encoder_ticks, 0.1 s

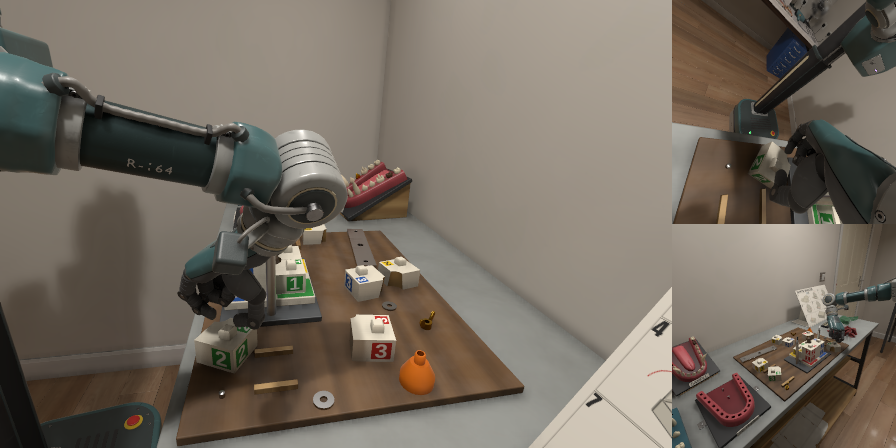R joints 95 77 -110 86 123 -97 -139, 389 -402 884, 8 11 -99, -79 62 0, 14, tips 18 27 106, 17 68 108, 6 44 74, -10 40 66, -21 39 59. Torso joints 662. Camera 378 -785 1151, 34 88 -34, 94 -35 5
3133,2928,793,3022,3446,943,466,14,18,27,106,17,68,108,6,44,74,-10,40,66,-21,39,59,662

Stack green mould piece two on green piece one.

3126,2925,791,3019,3445,950,462,9,18,32,106,17,63,108,6,44,74,-10,40,66,-22,39,59,662
